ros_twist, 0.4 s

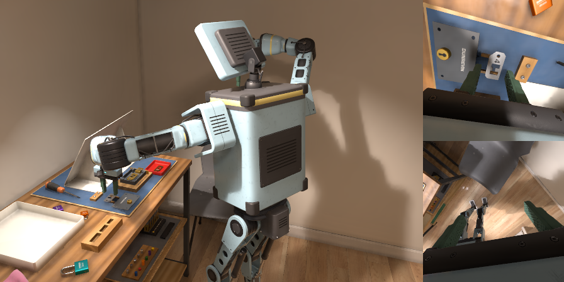R 435 -362 1260, 0 0 -100, 0 -100 0, 110. L 353 503 907, 1 0 -100, 82 58 1, 45. Base. Camera -921 972 1728, 71 -58 -40, -62 -79 3

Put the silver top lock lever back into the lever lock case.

right_twist: {linear: {x: 0.000, y: 0.000, z: 0.000}, angular: {x: 0.00, y: 0.00, z: 0.00}}
right_gripper: {position: 0.110}
left_twist: {linear: {x: 0.006, y: 0.003, z: -0.046}, angular: {x: 0.00, y: 0.00, z: 0.00}}
left_gripper: {position: 0.045}
cmd_vel: {linear: {x: 0.000, y: 0.000}, angular: {z: 0.000}}
